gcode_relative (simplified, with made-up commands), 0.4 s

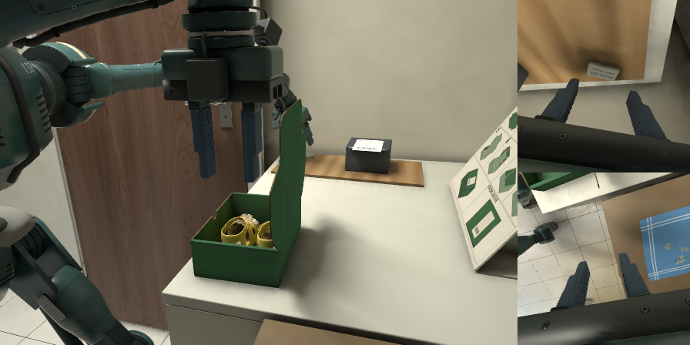R 561 -145 253, 0 1 -100, 100 -9 0, 40. L 513 673 72, 24 44 -86, -87 49 1, 64. Base. Camera 692 -508 382, -25 91 -33, 97 25 -3

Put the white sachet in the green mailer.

T2 G91 G1 X10.7 Y14.5 Z-28.1
